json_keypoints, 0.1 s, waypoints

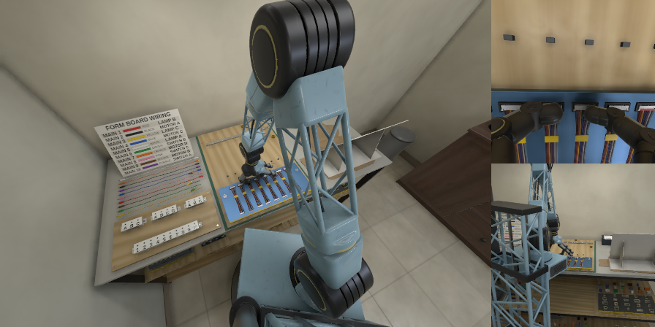R 489 223 31, 4 -7 -100, 48 -87 8, 26, tips 0 -25 158, 30 125 157, 0 24 160, -30 125 157. Base. Head 7 54. Camera 12 212 828, 59 7 -81, 12 -99 0
{"arm": {"points": [483.4, 231.6, 150.1, 477.5, 243.3, 28.6, 499.8, 202.8, 32.5], "thumb": [0.0, -25.2, 158.2], "index": [30.3, 124.7, 156.8], "middle": [0.0, 24.5, 160.1], "ring": [-30.3, 124.7, 156.6]}, "base": [0.0, 0.0, 0.000], "head": [0.118, 0.938]}

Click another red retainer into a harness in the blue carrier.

{"arm": {"points": [484.2, 226.5, 160.7, 476.6, 239.6, 38.8, 501.9, 194.0, 43.6], "thumb": [0.0, -30.8, 163.9], "index": [30.3, 125.8, 156.5], "middle": [0.0, 24.4, 160.2], "ring": [-30.3, 124.8, 156.5]}, "base": [0.1, 0.0, 0.000], "head": [0.105, 0.926]}
